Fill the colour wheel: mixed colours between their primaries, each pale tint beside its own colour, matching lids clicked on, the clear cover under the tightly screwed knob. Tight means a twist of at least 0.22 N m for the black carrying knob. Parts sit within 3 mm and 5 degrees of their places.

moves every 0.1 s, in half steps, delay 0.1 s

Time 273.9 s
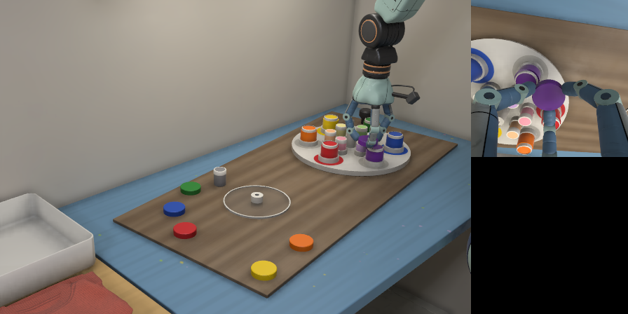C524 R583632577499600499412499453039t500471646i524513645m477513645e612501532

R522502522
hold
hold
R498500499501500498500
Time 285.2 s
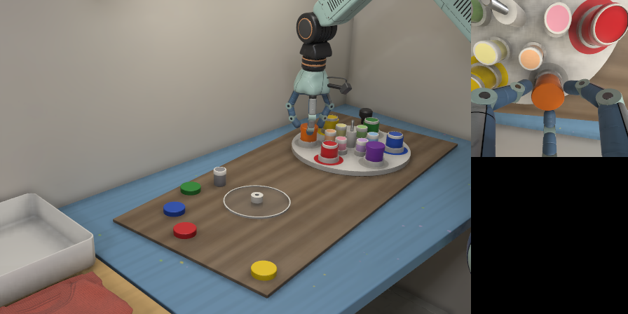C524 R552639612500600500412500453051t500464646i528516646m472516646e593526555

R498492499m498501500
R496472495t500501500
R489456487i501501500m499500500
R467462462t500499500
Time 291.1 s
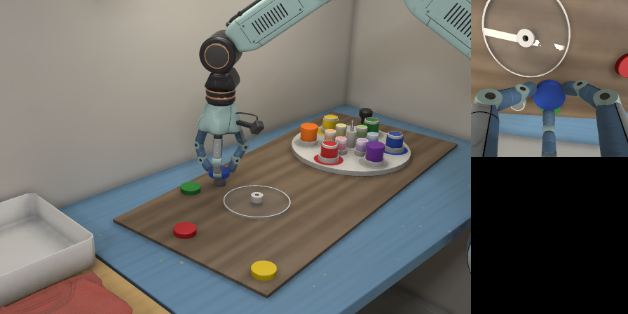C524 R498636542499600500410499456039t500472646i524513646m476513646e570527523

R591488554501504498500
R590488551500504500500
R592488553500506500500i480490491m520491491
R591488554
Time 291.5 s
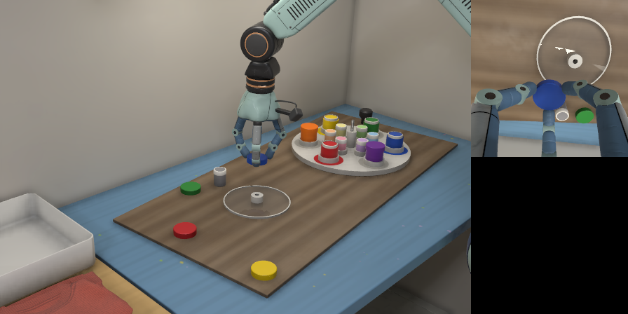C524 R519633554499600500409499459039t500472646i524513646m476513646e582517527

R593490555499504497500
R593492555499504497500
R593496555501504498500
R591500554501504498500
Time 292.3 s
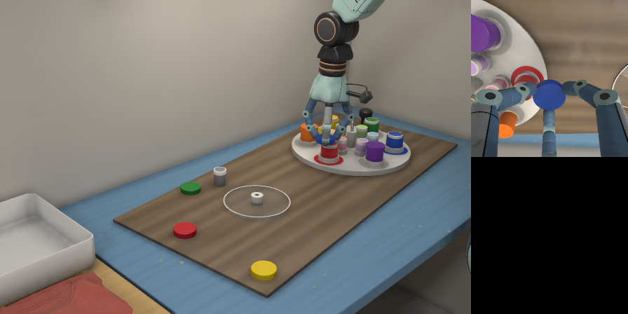C524 R560631577499600500406499465039t500472646i524513646m476513646e602506534

R593504555501504498500
R593504555501504498500
R593502555501504498500
R591502554501504498500i480491491m520491491
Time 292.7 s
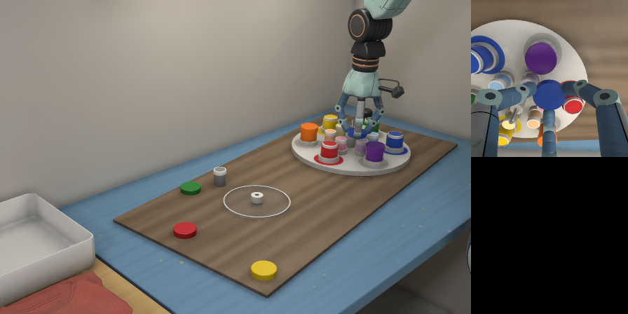C524 R580632589499600500405499468039t500472646i524513646m476513646e609505539

R587502549501506498500
R580502545
R564502538501502498500
R546502528
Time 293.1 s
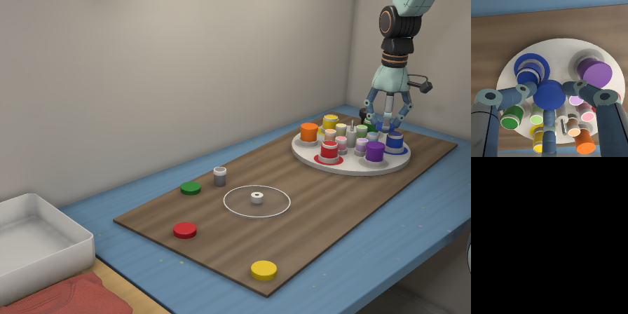C524 R599632600499600500404499471039t500472646i524514646m476513646e616506544

R524502514
R507500504
R500500500501500498500
hold
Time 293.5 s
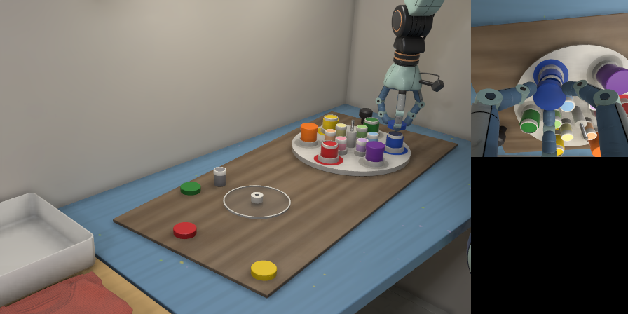C524 R606633603499600500404499472039t500472646i524514646m476513646e618507546

R498502499
R498510496
R497520493
R498522496
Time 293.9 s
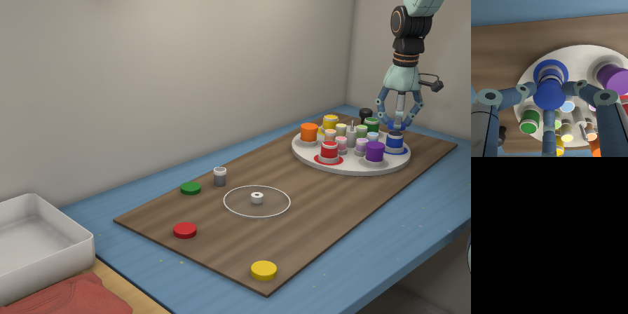C524 R605634603500600500404500472039t500472646i524514646m476513646e617507546

R500520500
R500518500
R500516500
R500510500
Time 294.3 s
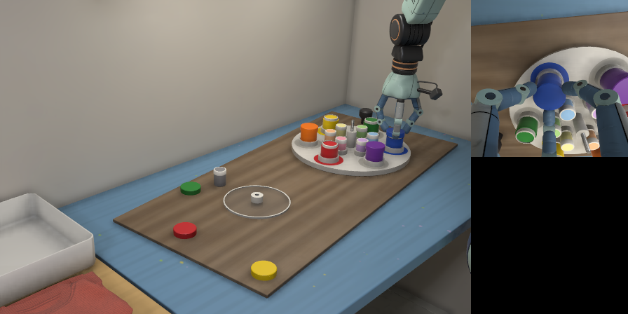C524 R605638603500600500404500472039t500472646i524514646m476513646e616509549

Rt500513496i479491491m521492491
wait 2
R500504500t500506498i489495496m511496496
R500502500t500500499i500499500m500499500
Rt500498500i502501500m498501500
R500502500t500496500i503502500m497502500
R500500500t500493500i506504500m494504500
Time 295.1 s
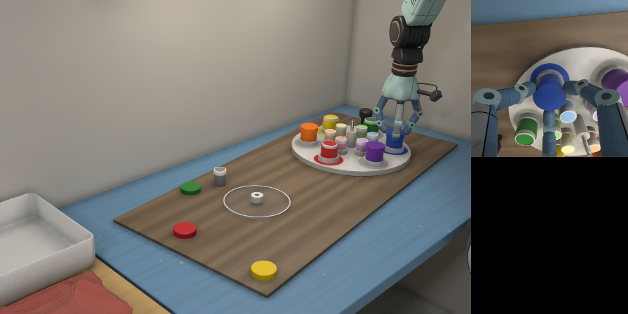C524 R605639603500600500404500472043t500470646i526515646m474514646e616509549

R498494499t500493500m494504500
R496472495t500496500
R489454484t500498501i502501500
R469464454
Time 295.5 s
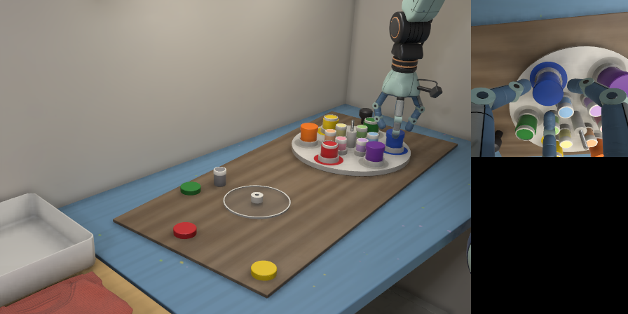C524 R604633601500600500404500472057t500463646i531518646m468518646e617506545

R449486425
R440498413
R441502411
R441504411
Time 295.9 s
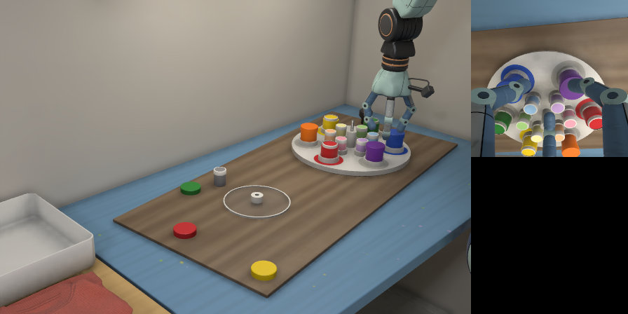C524 R594632586500600501404500472058t500463647i532518646m468518646e615502537

R439504410
R439504410
R441504411
R441504411
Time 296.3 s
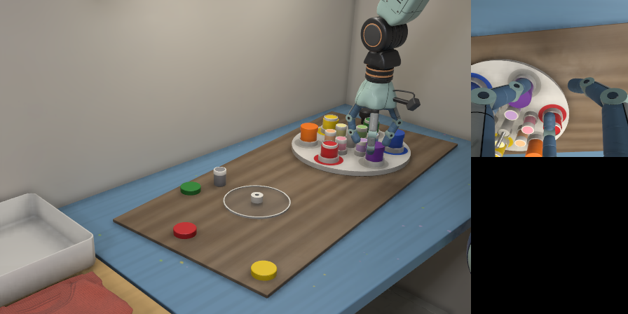C524 R581633567500600501404501472058t500463647i532518646m468518646e612500528

R439504410
R439504410497500501500
R439504410
R439504410
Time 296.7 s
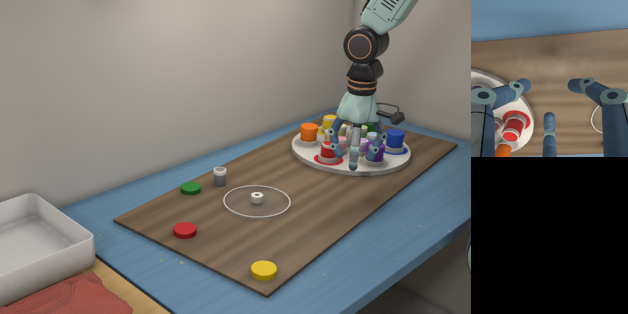C524 R568633547501600501404501472058t500463647i532518646m468518646e609499522

R438504412
R438504412
R441504411
R439506410
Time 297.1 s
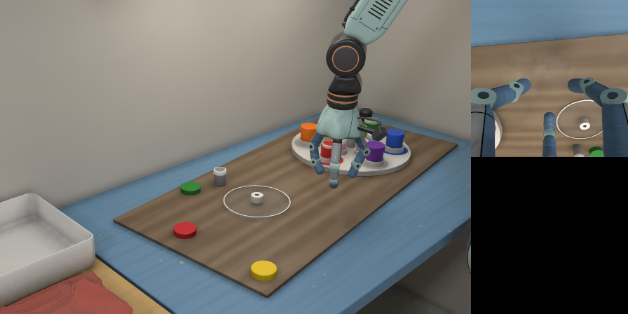C524 R554634528501600501404501472058t500463647i532518646m468518646e603500517

R439506410
R439504410
R439504410
R439504410
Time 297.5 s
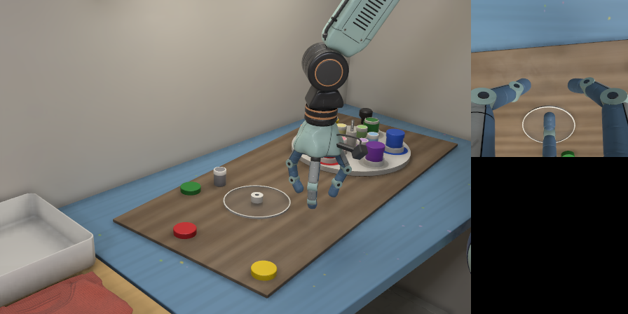C524 R541635509500600501404501472058t500463647i532518646m468518646e594503510

R440506413497500501500
R441506411
R442504414
R444504418
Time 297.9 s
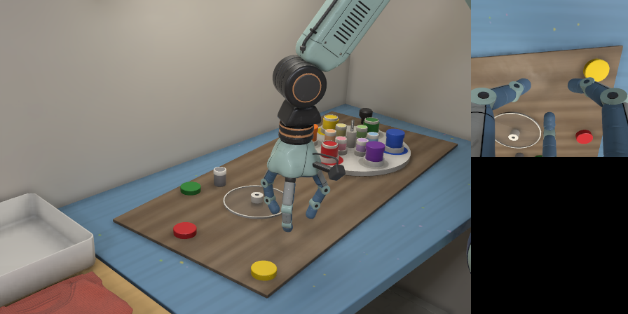C524 R528636489501600501404501472058t500463647i532518646m468518646e585508502

R448504423
R460504439
R472504458
R484502479
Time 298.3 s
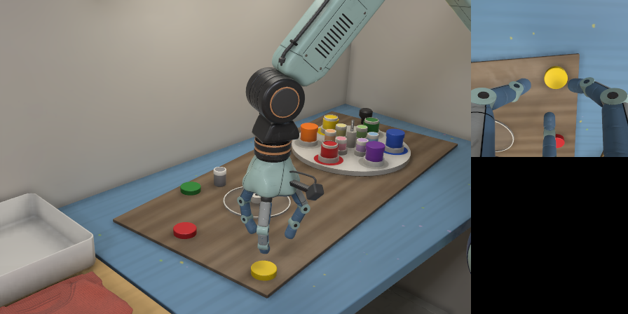C524 R518637474500600501404501472058t500463647i532518646m468518646e578514494

hold
hold
hold
R500528500
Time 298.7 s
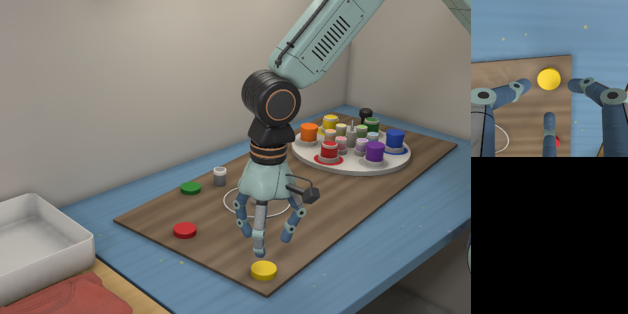C524 R516637473500600500404500472058t500463647i532518646m468518646e576515493

R501556503
R501564503
R500556500t500506500i495497500m505497500
R500536500t500502500i498499500m501499500
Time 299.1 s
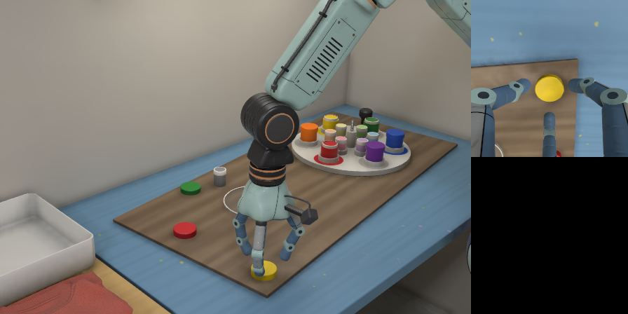C524 R516648473500600500404500472058t500463647i532518646m468518646e572520492

R500518500t500507498i492495498m508495498
R500508500t500506500i496498500m504498500
Rt500505500
Rt500503501i497499501m502499501
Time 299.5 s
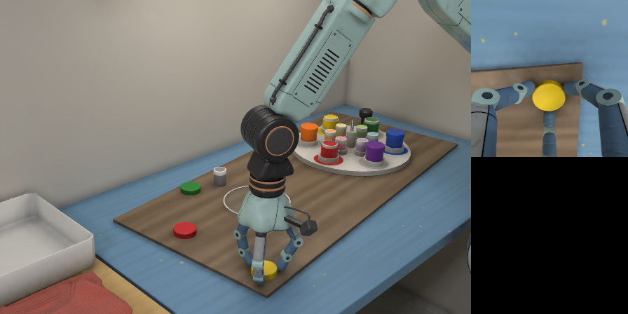C524 R517651473500600500404500472044t500469646i526515646m474515646e569523492

Rt500505500i497498501m503498501
Rt500502500i498499500m501499500
Rt500508497i491495496m508495496
R499500502t500513495i484491493m516492493
R499476502t500516494i481489491m519490492
R501448505
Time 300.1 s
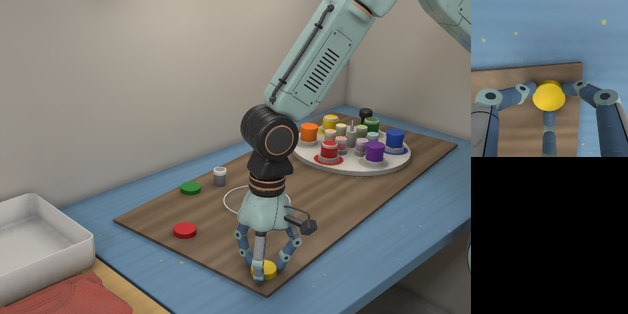C524 R516651473500600500404500472040t500472646i524514646m476514646e569523492

R512438530m518490492
R521444562i482490492
R526464585
R529482599
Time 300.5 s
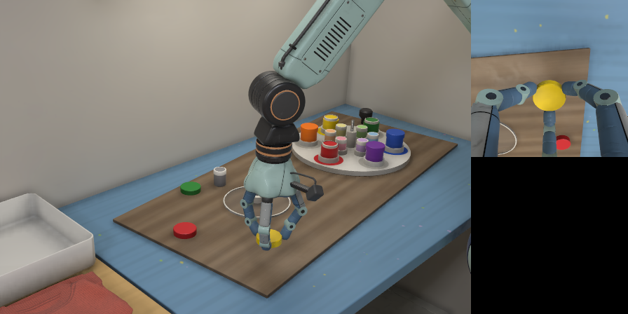C524 R520638482500600500404500472040t500472646i524513646m476514646e577515496

R532488603
R530488602
R532490603
R534490604
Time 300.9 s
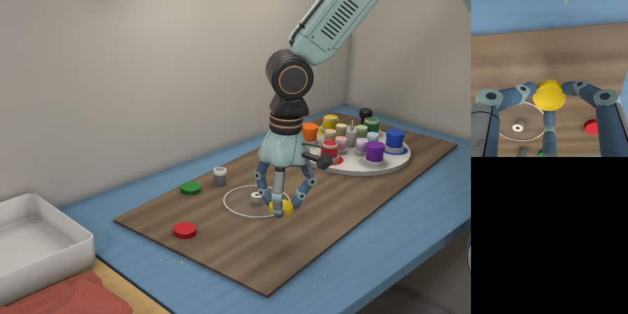C524 R527636505500600500404500472040t500472646i524513646m476514646e584509507

R534490604
R531490605i481491491
R532490603
R534488604
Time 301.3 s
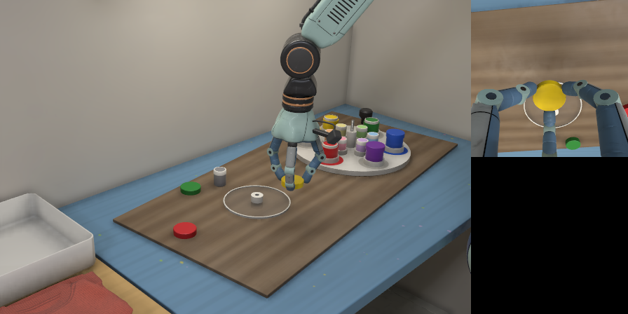C524 R534634527500600499404500472039t500472646i524514646m476514646e590507516

R532488603
R532490603
R532494603
R534498604
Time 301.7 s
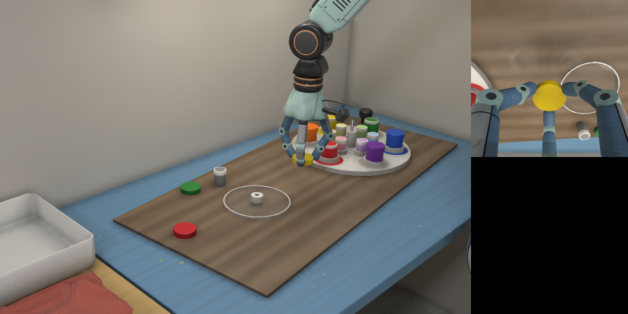C524 R542631550500600499404500472039t500472646i524514646m476514646e595506523

R534502604
R532502603i482491492m519492492
R534502604
R534504604
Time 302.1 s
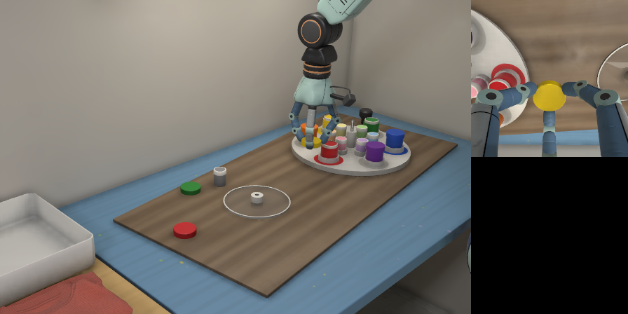C524 R549631573500600499404500472039t500472646i524514646m476514646e597508532

R532502603
R533502601
R533504601
R534504604
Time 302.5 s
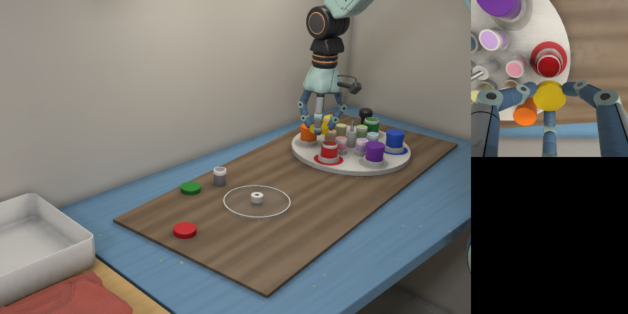C524 R557632595500600499404500472039t500472646i524514646m476514646e598513542

R532502603
R533502601
R532502596
R528502586
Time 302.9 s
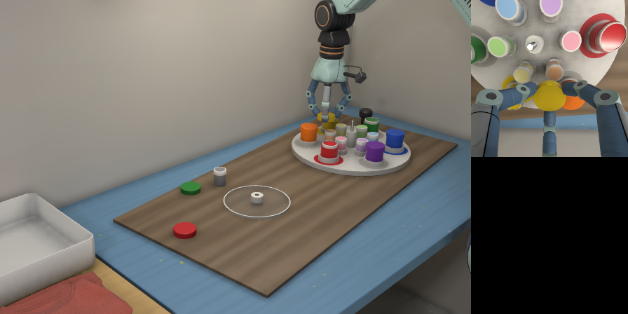C524 R564632618500600499404500472039t500472646i524514646m476514646e600521554

R524502570
R516502551
R507500527
R502500508502500501500
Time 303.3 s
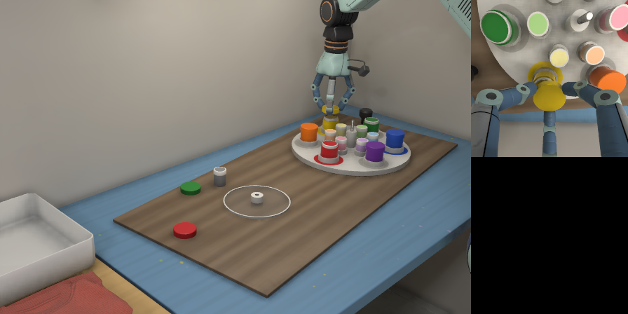C524 R569633631500600499404500472039t500472646i524514646m476514646e601529563

hold
R501500498
R500502500
R504512505
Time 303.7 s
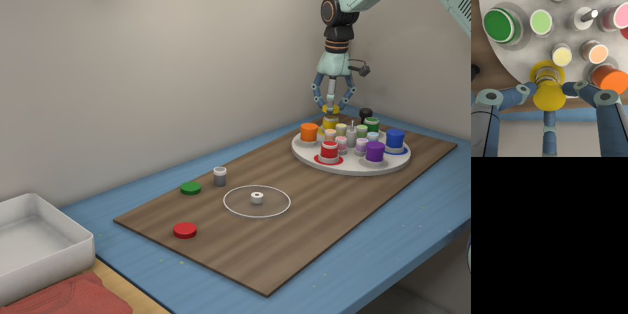C524 R569633632500600500404500472039t500472646i524514646m476514646e602529563

R508522507
R504522505
R500520500
R498518499
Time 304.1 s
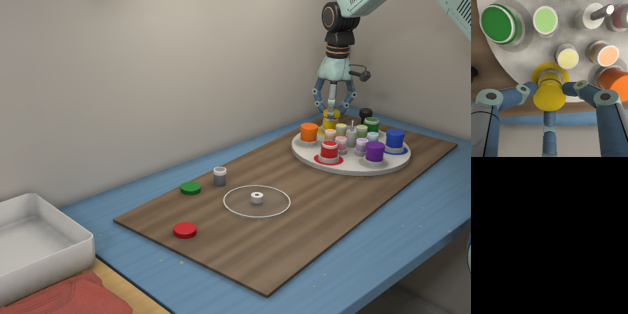C524 R570637633500600500404500472039t500472646i524514646m476514646e602531565

R498516499
R500510500
hold
hold
R500504500t500507498i490495497m510495497
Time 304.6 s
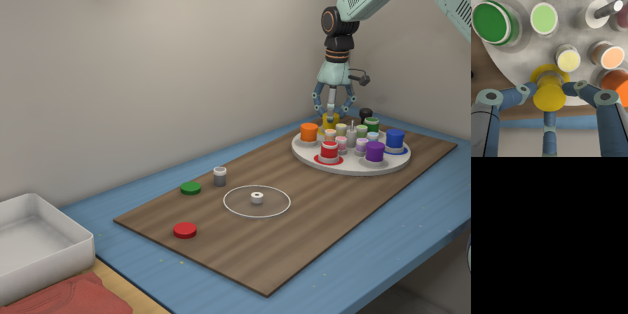C524 R570639633500600500404500472042t500471646i525515646m475515646e601532565

R500502500t500499500i499500500m501500500
Rt500498500i502501500m498501500
R500500500t500496500i503502500m497502500
Rt500493500i506503500m494503500
R498494499i506503500m494503500
R494472494i504502500m496502500
R485452486t500498500i502501500
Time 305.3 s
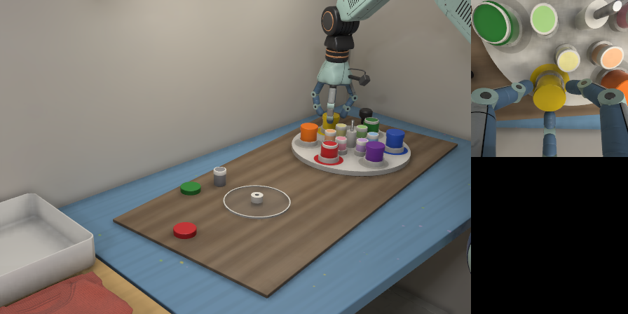C524 R570638632500600500404500472053t500465646i530517646m470517646e601532565

R461460463500504500500
R435478441500506500500
R423492431500508500500
R421494430500508500500
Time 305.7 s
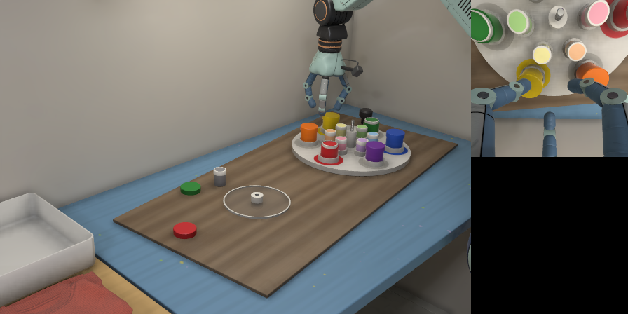C524 R561631625500600500403500474057t500463646i531518646m469518646e599526559

R423496426498508499500
R424496429498508499500
R424496429499508502500
R422496428499508502500
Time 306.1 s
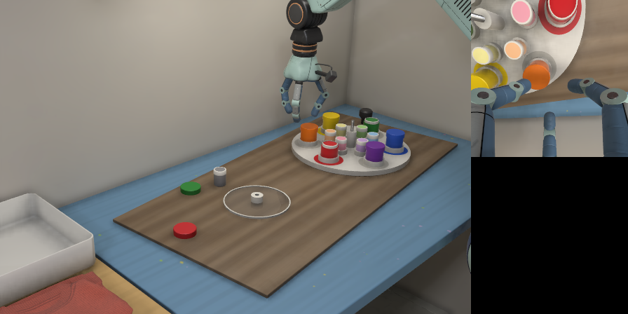C524 R544630609501600500402501481057t500463646i531518646m469518646e592524551

R422498428497508501500
R422500428498508499500
R424504429500508500500
R423508426499508502500
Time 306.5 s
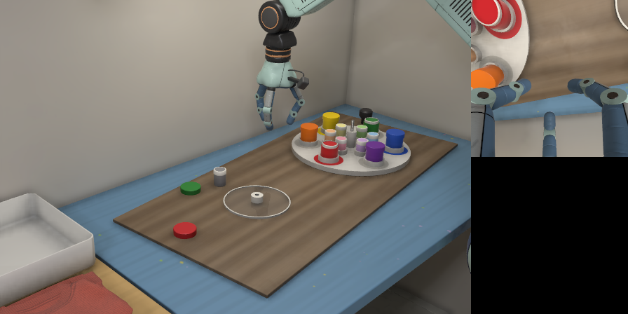C524 R527629594501600500401501487057t500463646i531518646m469518646e584525545

R422510428499508502500
R424514429499508502500
R424514429499508502500
R422514428500508500500
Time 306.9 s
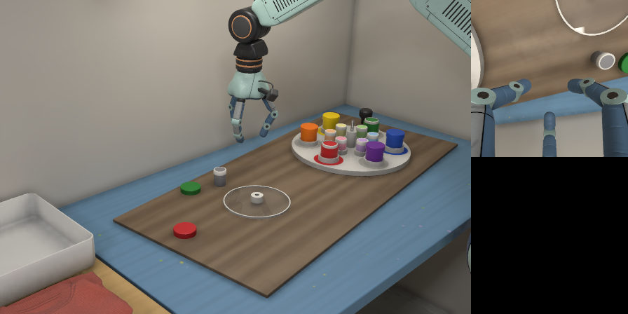C524 R510631578500600500400500493057t500463646i531518646m469518646e576530538

R422514428500508500500
R424514429499508502500
R428512434499508502500
R435512441499508502500
